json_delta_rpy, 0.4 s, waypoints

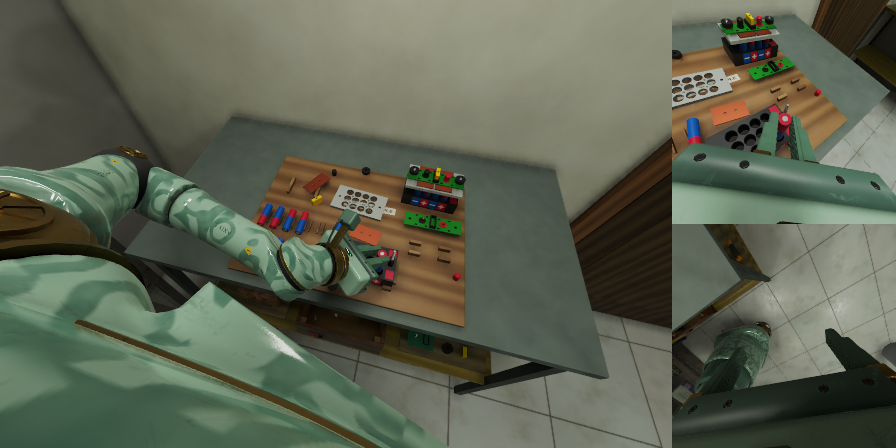R 355 -434 145, 0 0 -100, 0 -100 0, 110. L 391 112 115, 73 -37 -57, -45 -89 1, 17. Base. Head 32 55. Camera 118 39 608, 49 31 -82, 54 -84 0

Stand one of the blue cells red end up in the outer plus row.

{"right": {"position": {"x": 0.3, "y": -0.1, "z": -0.3}}, "left": {"position": {"x": -0.9, "y": -1.8, "z": -2.7}, "rotation": {"roll": -0.3, "pitch": -1.2, "yaw": -0.3}, "grip": 0.00}, "base": {"forward": -0.1, "left": 0.1, "turn_left": 0.0}}
